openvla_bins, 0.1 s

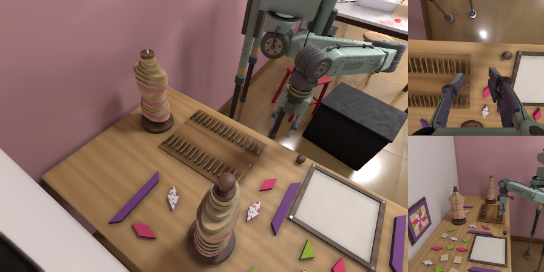R 269 -33 766, -6 65 76, 83 45 -32, 52. Base. Camera 695, 6 -65 -76

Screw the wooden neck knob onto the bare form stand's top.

144 140 133 128 120 119 110 128 128 128
